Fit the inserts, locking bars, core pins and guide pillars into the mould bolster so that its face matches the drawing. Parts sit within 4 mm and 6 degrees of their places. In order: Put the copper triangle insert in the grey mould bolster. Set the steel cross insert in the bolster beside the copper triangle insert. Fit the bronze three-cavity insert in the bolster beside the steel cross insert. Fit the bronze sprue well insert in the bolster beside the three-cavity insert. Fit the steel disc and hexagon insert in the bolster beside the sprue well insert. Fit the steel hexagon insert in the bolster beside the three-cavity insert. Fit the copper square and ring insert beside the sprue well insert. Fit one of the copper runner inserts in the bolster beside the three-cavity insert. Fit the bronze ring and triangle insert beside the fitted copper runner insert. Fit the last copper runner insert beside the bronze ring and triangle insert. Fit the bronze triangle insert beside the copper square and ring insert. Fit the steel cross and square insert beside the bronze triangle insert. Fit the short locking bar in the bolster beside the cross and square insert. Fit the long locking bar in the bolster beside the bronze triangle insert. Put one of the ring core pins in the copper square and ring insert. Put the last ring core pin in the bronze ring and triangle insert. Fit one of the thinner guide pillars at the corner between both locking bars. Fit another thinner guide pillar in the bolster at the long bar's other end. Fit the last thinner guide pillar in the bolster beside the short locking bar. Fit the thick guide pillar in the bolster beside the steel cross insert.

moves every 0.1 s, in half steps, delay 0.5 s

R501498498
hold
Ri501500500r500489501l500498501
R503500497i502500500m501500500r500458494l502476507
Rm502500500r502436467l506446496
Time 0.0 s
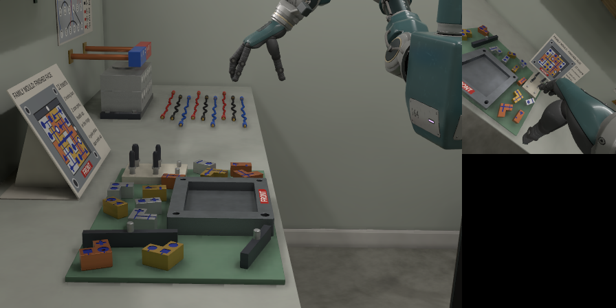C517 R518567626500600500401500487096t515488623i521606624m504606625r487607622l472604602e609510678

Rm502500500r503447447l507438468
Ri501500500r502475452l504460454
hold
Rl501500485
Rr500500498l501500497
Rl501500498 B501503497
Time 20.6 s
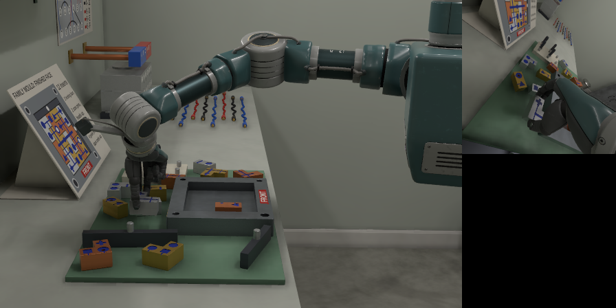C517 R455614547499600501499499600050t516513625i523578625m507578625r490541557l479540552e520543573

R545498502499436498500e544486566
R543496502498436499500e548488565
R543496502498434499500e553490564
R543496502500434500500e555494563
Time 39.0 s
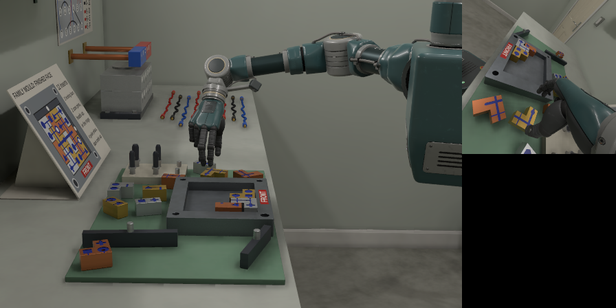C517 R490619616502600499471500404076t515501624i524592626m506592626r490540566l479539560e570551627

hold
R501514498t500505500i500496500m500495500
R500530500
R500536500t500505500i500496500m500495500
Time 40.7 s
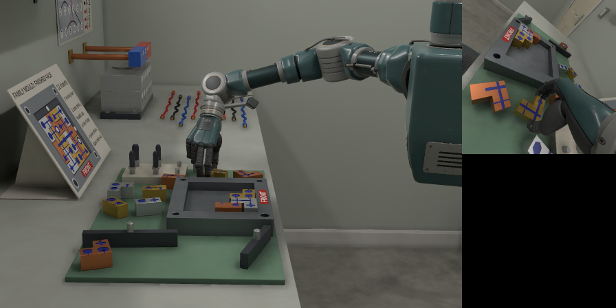C517 R489628618501600500470500405053t516512625i524580626m506580626r490540566l479539560e568555627

Rr500500497
Rl500500498
R501494498r500500497l500500498
R502476499
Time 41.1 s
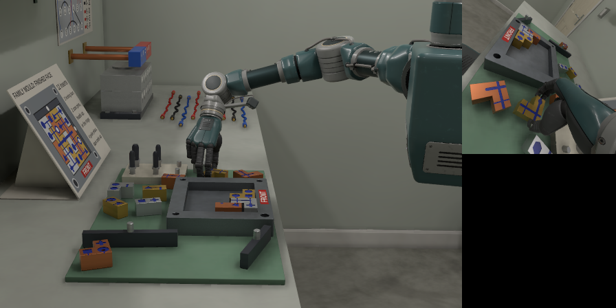C517 R489628618501600500470500405050t516514624i524579626m506579625r490540564l479539558e568555627

R503452497500502500500r500500497l500501498
R504422487499514502500
R504406476500528500500e540458513
R507422467500544500500t502536490i499482497r499501499l500501499e552462516
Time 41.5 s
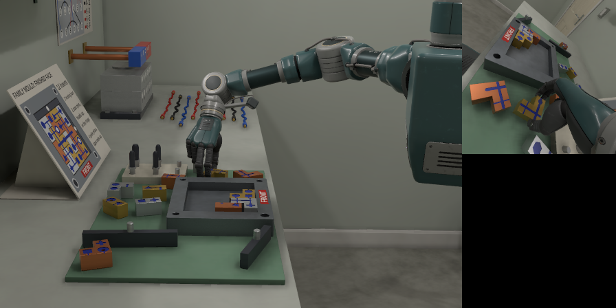C517 R489628618501600500470500405050t516514625i523578625m506578625r491540561l479539555e568555627

R507454458500558500500e558476516
R508484455500566500500e558488514
R506492454500568500500r500501499l500501499e549486509
R509496453501566498500e538486506
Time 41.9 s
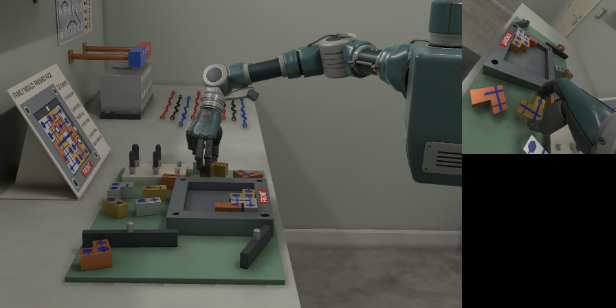C517 R489621617501600500467500406050t516514625i523578625m506578625r491540558l479540553e571552628

R509496453500566500500e526484503
R508496455500564500500r500502499e518484501
R508496457498560499500e510496501
R505496458500560500500e498508499
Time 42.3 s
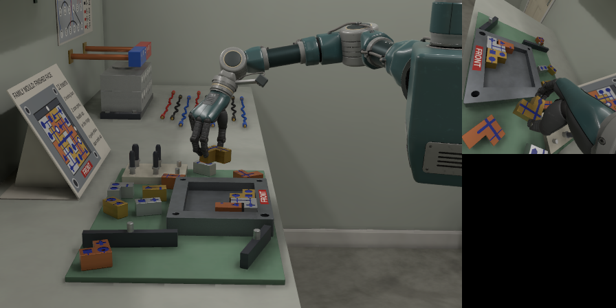C517 R490610610501600500434501425050t515514625i523578626m506578625r490540557l479541552e583546631

R505496458500564500500e486510498
R506496456500566500500e472508496
R506494456500568500500e457498492
R506496454500568500500
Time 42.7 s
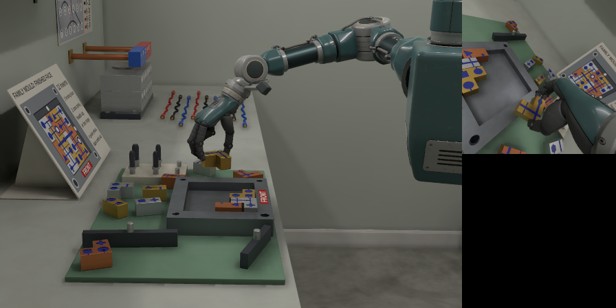C517 R491611601501600501408501462049t515514625i524578626m506578625r490542556l478542551e590542632

R506496454500568500500
R506494454500568500500
R508496457500570500500
R506496456500570500500e406492457
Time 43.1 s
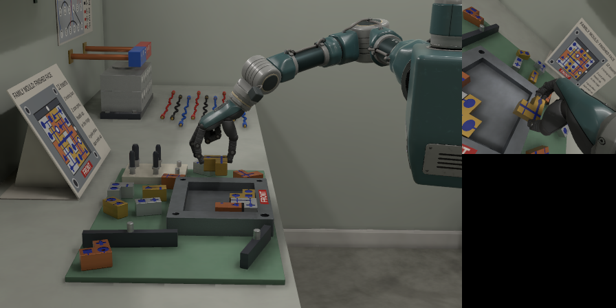C517 R493611592501600500401501511049t515514625i524578626m506578625r490543556l478542551e585544631

R508498455501568498500e409486454
R506496454501568498500e412486449
R508496457500568500500e417496442
R508496457500568500500e426502444
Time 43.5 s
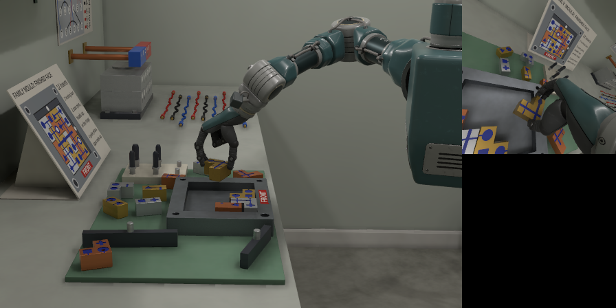C517 R494611584500600500413500550049t515514625i524578626m506578625r490543556l478542551e574543628

R508502457500566500500e432486440
R506508462500556500500e445482445
R504512472500540500500e462486458
R504512485500524500500e480492476
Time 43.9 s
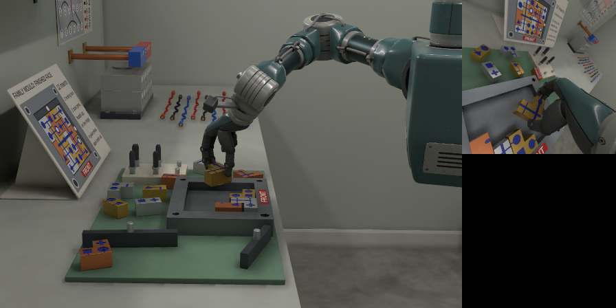C517 R495611574500600500452500588049t515514625i524578626m506578625r490543556l478542551e551541616

R504506495e492494490
hold
R501494498498500499500
hold
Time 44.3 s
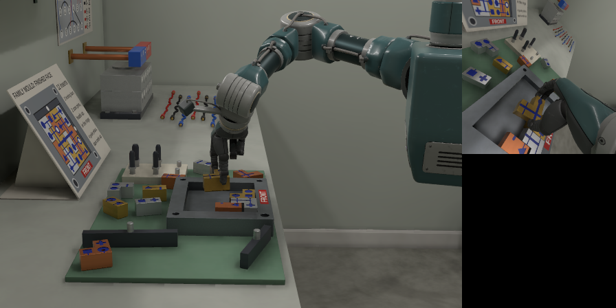C517 R496612567499600501489499599049t515514625i524578626m506578625r490543556l478542551e541539607

hold
hold
R503496497501500504500
R503500497500500506500
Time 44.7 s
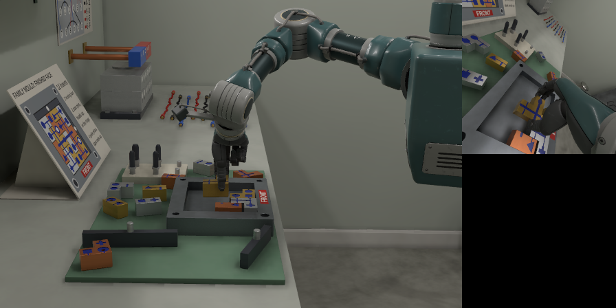C517 R496614565499600501500499600049t515514625i524578626m506578625r490543556l478542551e538538604

R503516497498500506500t501535491
R503532497
R503536497
R505528497
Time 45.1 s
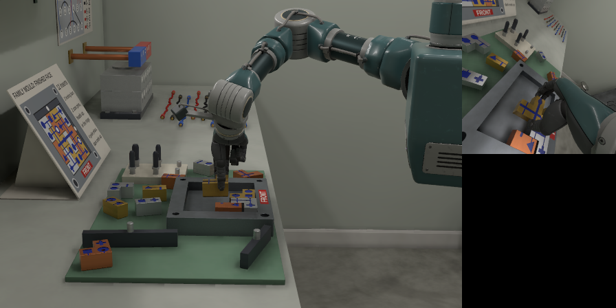C517 R496614565500600500500500600049t515514625i524578626m506578625r490543556l478542551e538538604

R509516498
R511506497
R509500496
R509498498
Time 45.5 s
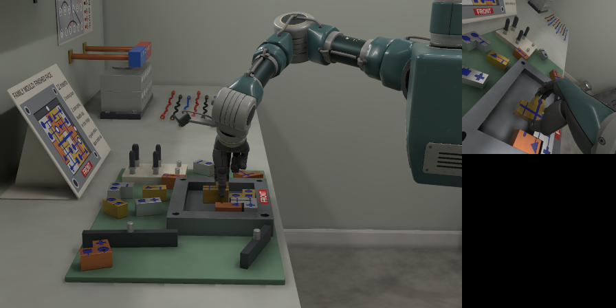C517 R496619565497600500500500600050t515514625i524578626m506578625r490543556l478542551e538540604

hold
hold
R503496497
hold
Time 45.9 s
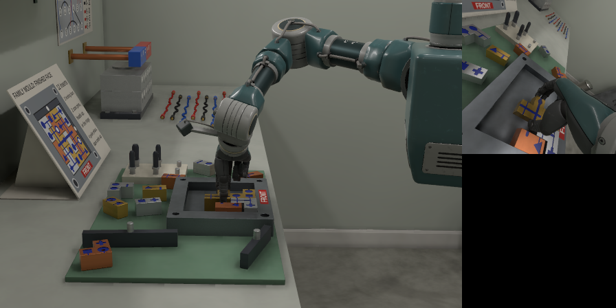C517 R497623565496600500500500600050t515514625i524578626m506578625r490543556l478542551e538543604

hold
R502500499t500519497i499491499m500490498
Rt500501500i500499500m500499500
Rt500499500i500501500m500501500
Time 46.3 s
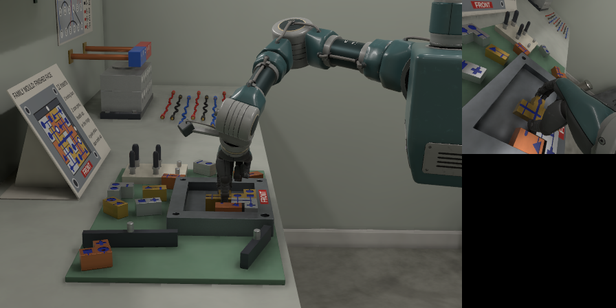C517 R498623565496600500500500600050t515514625i524578626m506578625r490543556l478542551e538543604

R501498498t500499500i500502500m500502500
R501494498490500497500t500499500i500503500m500502500
R500490500480500497500t500499500i500503500m500503500
R499488502474502497500t500495500i500506500m500506500r500499504l500499503
R498490499476502497500t500497500i500503500e529498529
